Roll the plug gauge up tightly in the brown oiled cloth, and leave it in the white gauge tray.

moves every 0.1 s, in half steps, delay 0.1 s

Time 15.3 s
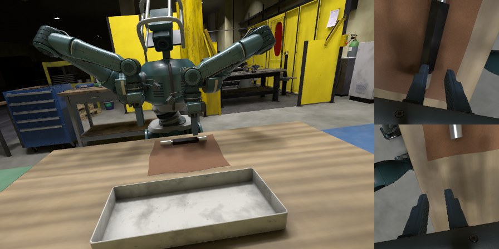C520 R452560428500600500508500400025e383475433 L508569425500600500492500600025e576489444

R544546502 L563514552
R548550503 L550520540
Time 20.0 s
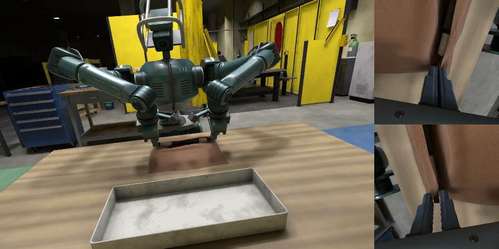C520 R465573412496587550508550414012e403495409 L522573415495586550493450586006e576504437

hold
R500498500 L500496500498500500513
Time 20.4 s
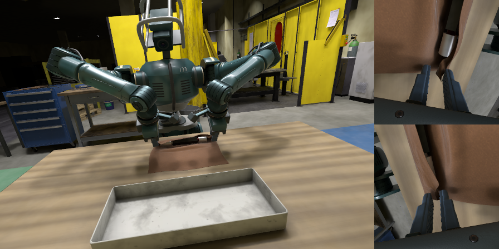C520 R465573412496587550509550414012e403495409 L522572415496587549493451587024e576504437

R520474504481470490500 L542450506472500499500e545454553
R530486512481470490500 L566450516466500498500
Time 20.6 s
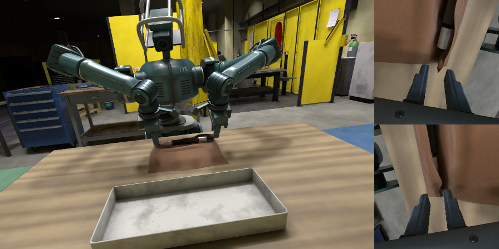C520 R466570412494590543519544412026e403493410 L524567415496591542492458590024e578501440

R539494518479468490500 L581450523462500497500
R545500521479468490500 L585450524462500497500
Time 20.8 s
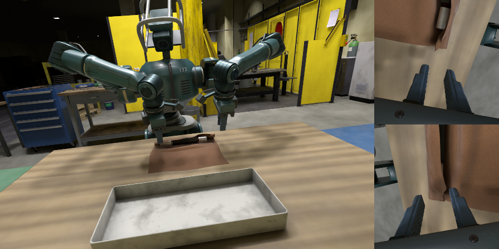C520 R470569414493593536530537412039e405491411 L532562417497596529492470595024e585495448

R545502523479468490500 L581452523466500498500
R545502523481468490500 L571458521470500496500
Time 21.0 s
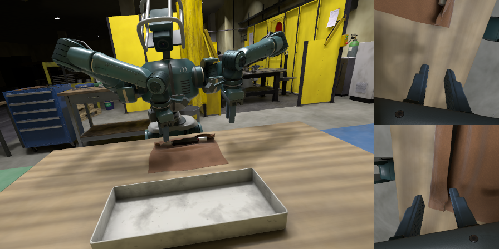C520 R475569416492596528542529414039e408489411 L541557420498599516492484598024e593494459

R547500521481468490500e540480505 L554468516476500498500
R547500521481470490500e541478508 L537478511484500497500
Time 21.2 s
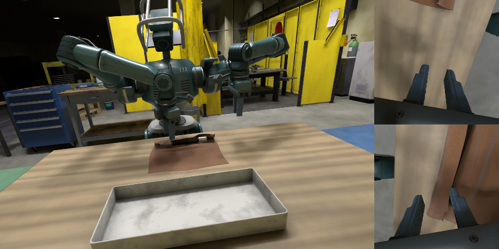C520 R479569418493598521553521418039e412488411 L548553422499600505491495599024e600495470

R547500521479470490500 L519490506
R545502521480470488500
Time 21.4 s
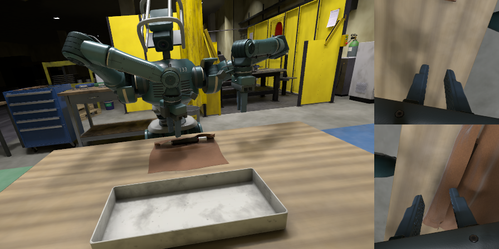C520 R484569420494599513562513423039e417486412 L551551423500600500491500600024e603496475

R541500520483472491500 L500500500500500500500
R534500516487476494500
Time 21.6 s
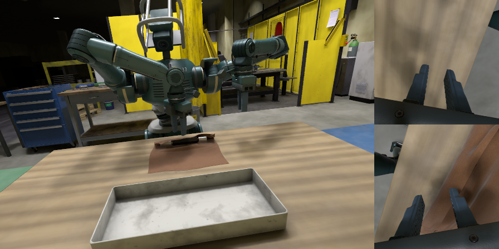C520 R489569422498600505571505430039e421484412 L551551423500600500491500600024e603496476

R521500510493486495500
R507500503496496497500
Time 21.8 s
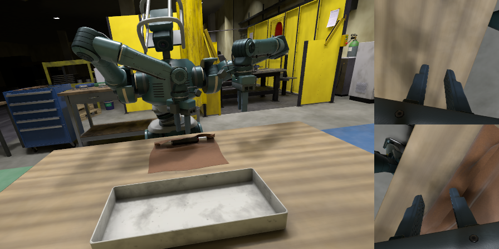C520 R493569424500600501577500436039e425483413 L551551423500600500491500600024e603496476

hold
hold
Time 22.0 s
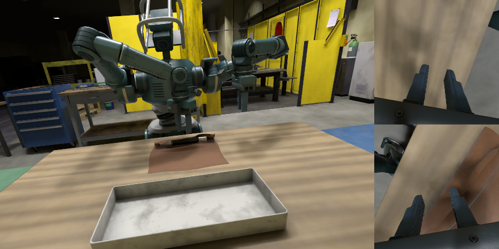C520 R493569424500600500577500436039e425483413 L551551423500600500491500600024e603496476

R498516500
R498528498
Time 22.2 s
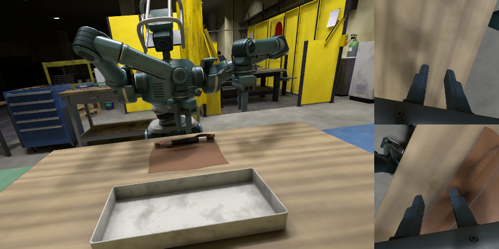C520 R493569424500600500576500436039e425483413 L551551423500600500491500600024e603496476

R501524486
R503508472
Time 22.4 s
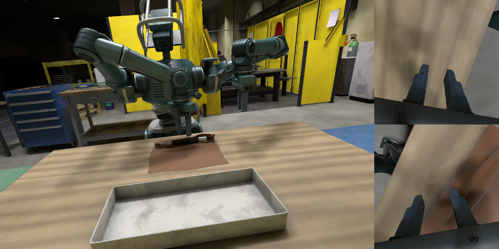C520 R492572424500600500576500436039e426484413 L551551423500600500491500600024e603496476

R503504452
R504504434e494516491
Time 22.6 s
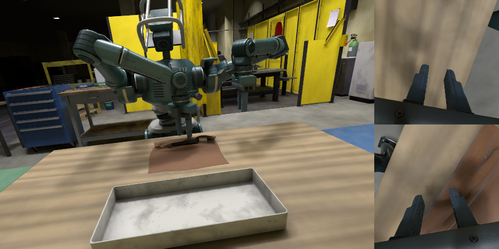C520 R493572419500600500576500435039e425486411 L551551423500600500491500600024e603496476

R504502425e496518489
R503502427e500520490
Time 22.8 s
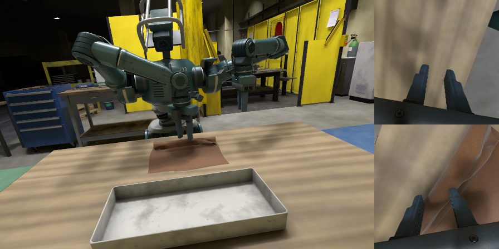C520 R494572413500600500576500435039e425487411 L551551423500600500491500600024e603496476

R503502438e501518492
R503504450
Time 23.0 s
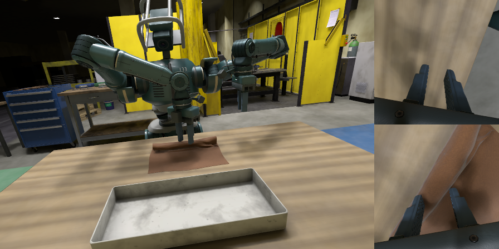C520 R494572406500600500576500435039e424489410 L551551423500600500491500600024e603496476

R502504466
R502502480
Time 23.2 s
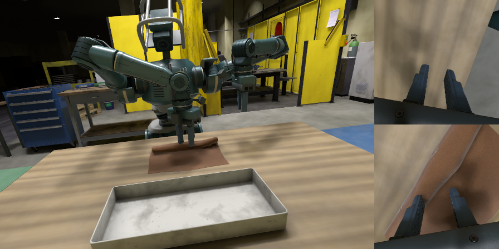C520 R494572401500600500576500435039e425490409 L551551423500600500491500600024e603496476

R501492492
R501480504
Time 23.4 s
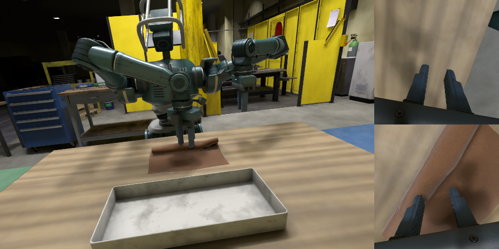C520 R494572400500600501576500435039e425491409 L551551423500600500491500600024e603496476

R497480546
R493494584
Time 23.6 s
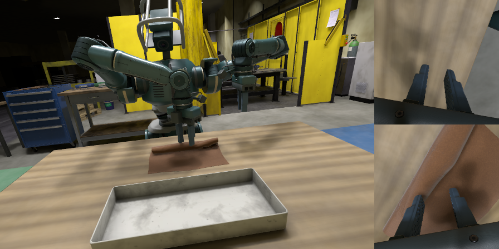C520 R495570401500600500576500435039e424490409 L551551423500600500491500600024e603496476

R495512570
R499522528
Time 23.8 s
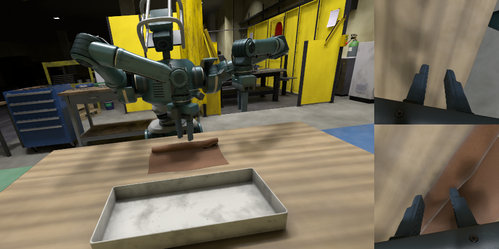C520 R494570411500600500576500436039e424487411 L551551423500600500491500600024e603496476

R499520492
R501508472e503506496
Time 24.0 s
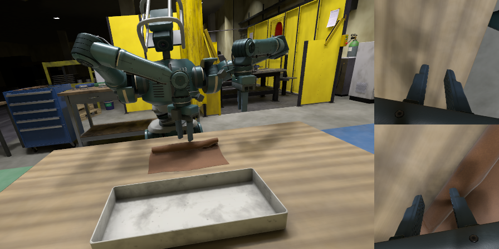C520 R494572411500600500576500435039e424488410 L551551423500600500491500600024e603496476

R503504452
R504504434
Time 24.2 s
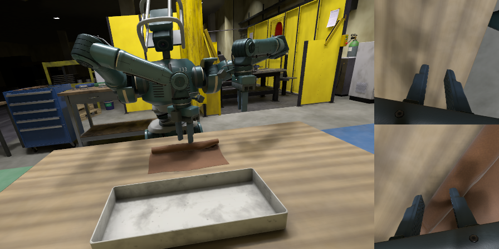C520 R494572408500600500576500436039e424488410 L551551423500600500491500600024e603496476

R504504425
R506504426
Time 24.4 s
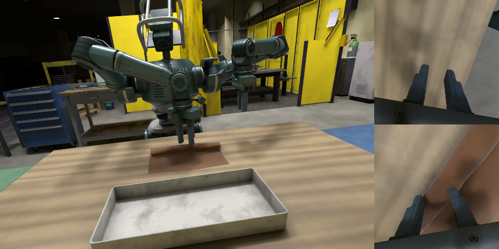C520 R495572401500600500576500435039e424490409 L551551423500600500491500600024e603496476

R505500438
R503504450
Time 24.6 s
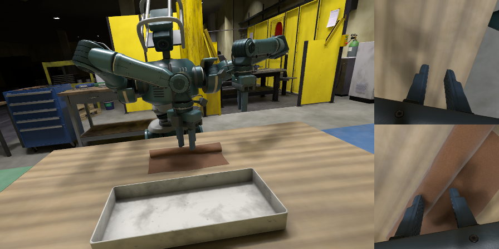C520 R495572394500600500576500435039e425492408 L551551423500600500491500600024e603496476

R502504466
R502504480
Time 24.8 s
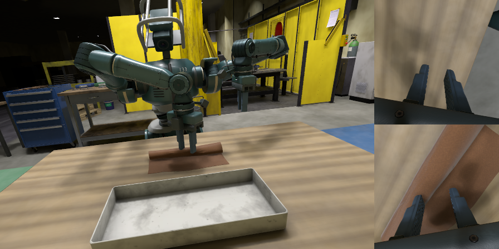C520 R496572389500600500576500435039e426495407 L551551423500600500491500600024e603496476

R500504490
hold
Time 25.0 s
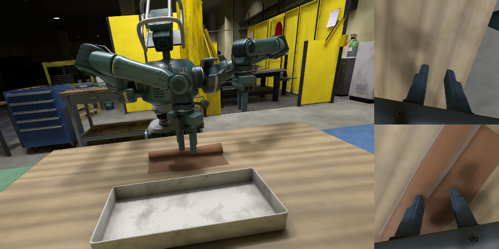C520 R496572388500600500576500435039e427495407 L551551423500600500491500600024e603496476

hold
R500504500
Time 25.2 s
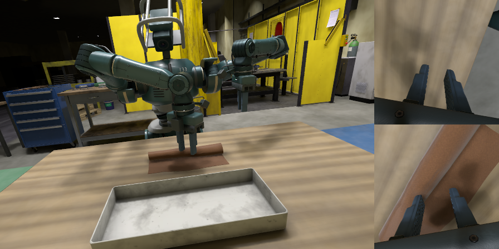C520 R496572387500600500576500435039e427495407 L551551423500600500491500600024e603496476

R500502500
R500492500
R499482504
R497484526
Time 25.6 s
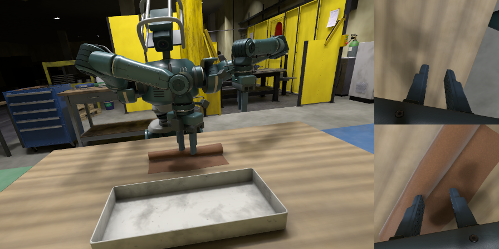C520 R496572387500600500576500435039e427495407 L551551423500600500491500600024e603496476

R497492550e490474510
R497498562
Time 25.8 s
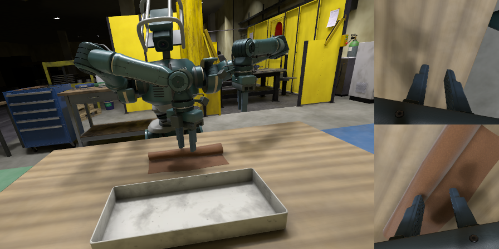C520 R495570389500600500576500436039e426493408 L551551423500600500491500600024e603496476

R495502558
R497514540
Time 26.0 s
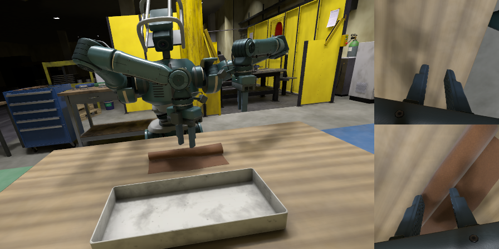C520 R495570398500600500576500436039e424490409 L551551423500600500491500600024e603496476

R499524516
R501520492
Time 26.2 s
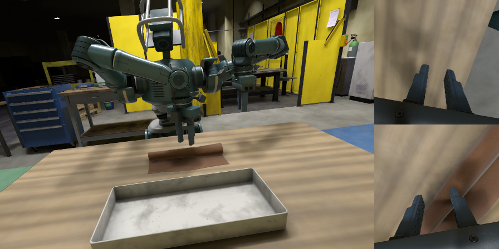C520 R495571401500600500576500435039e425490409 L551551423500600500491500600024e603496476

R501508472
R501504451
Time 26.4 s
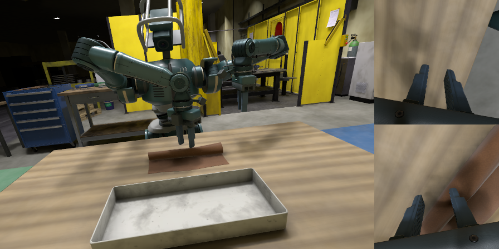C520 R495573400500600500576499435039e425491409 L551551423500600500491500600024e603496476

R504504434
R506506426
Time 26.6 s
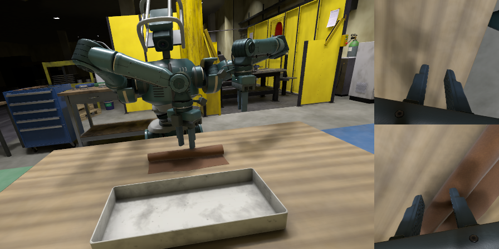C520 R495572396501600500576499435039e425492408 L551551423500600500491500600024e603496476

R506506426
R503504438
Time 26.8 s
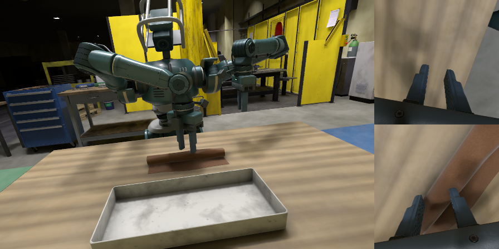C520 R496572388501600500576499435039e426495407 L551551423500600500491500600024e603496476

R503502452
R502506466e514508499
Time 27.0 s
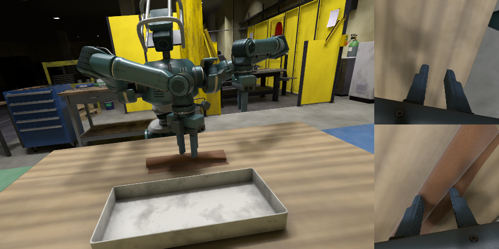C520 R496572381500600500576500435039e428497406 L551551423500600500491500600024e603496476

R502504478
R500494490
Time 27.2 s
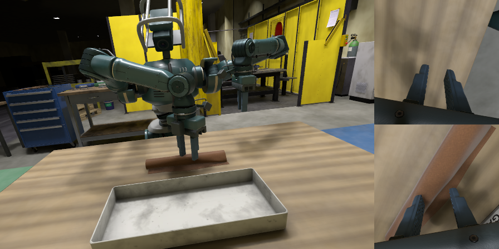C520 R497572377500600500576500435039e430498406 L551551423500600500491500600024e603496476

R499482504
R496482546
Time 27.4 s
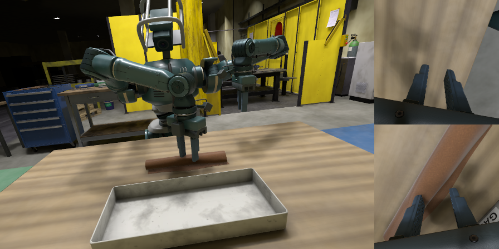C520 R497572377500600500576500435039e430498406 L551551423500600500491500600024e603496476

R494494584
R495512568
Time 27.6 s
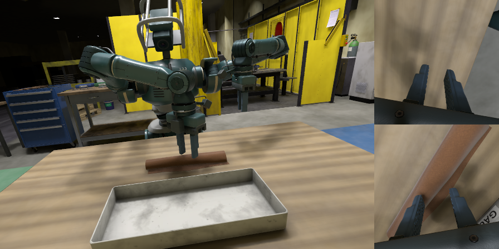C520 R496570380500600500576500435039e428496407 L551551423500600500491500600024e603496476

R497522526
R499520492
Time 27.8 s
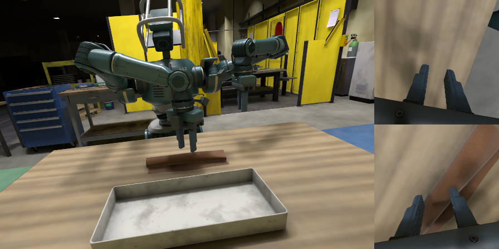C520 R496571389500600499577499436039e426494408 L551551423500600500491500600024e603496476

R501508472
R503506452
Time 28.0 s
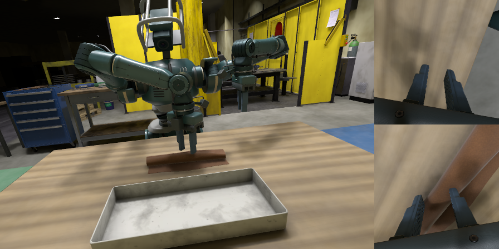C520 R496572388500600500576499435039e426495407 L551551423500600500491500600024e603496476

R506504434
R506502426
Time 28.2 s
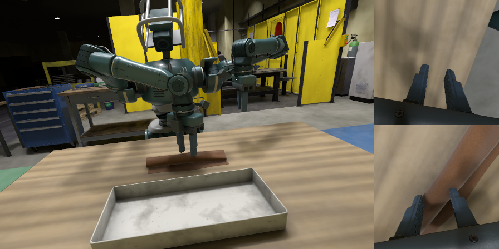C520 R496573384501600500576500435039e427496407 L551551423500600500491500600024e603496476

R506506426
R505506438
